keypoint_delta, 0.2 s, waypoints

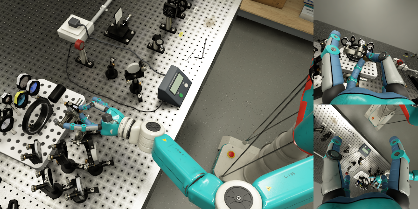R 270 458 646, 0 100 0, -43 0 -90, 126, tips 0 -73 123, 72 0 123, 0 72 123, -72 0 123. L -183 748 389, -93 4 37, 13 -89 45, 9, tips 0 11 122, 75 0 122, 0 -11 123, -76 0 121. Camera 963, 4 87 49, 100 -4 0

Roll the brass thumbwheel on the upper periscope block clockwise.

R500500501501500501501500501 L501499502501509499503494507t500488493i500500500m500521487r500500500
